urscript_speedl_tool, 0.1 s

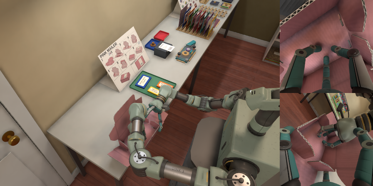R 40 1031 681, -52 24 -82, -80 -48 36, 142, tips 0 -92 140, 72 41 144, -86 48 136. L -30 1086 601, -8 99 -12, -54 -14 -83, 30, tips 0 23 146, 20 -12 146, -20 -11 147. Base. Camera 1105, 0 75 66, 100 0 0

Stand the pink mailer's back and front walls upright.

speedl(in_tool([0.011, 0.006, -0.001, 0.00, 0.00, 0.00]), a=5) # right
rq_move(6) # right
set_thumb([0.000, 0.039, 0.017]) # right
set_index([-0.042, -0.023, 0.012]) # right
set_middle([0.040, -0.023, 0.019]) # right
speedl(in_tool([0.000, 0.000, 0.000, 0.00, 0.00, 0.00]), a=5) # left
rq_move(149) # left
set_thumb([0.000, 0.000, 0.000]) # left
set_index([0.011, 0.004, 0.009]) # left
set_middle([-0.010, -0.005, -0.008]) # left
set_base([0.000, 0.000, 0.00])
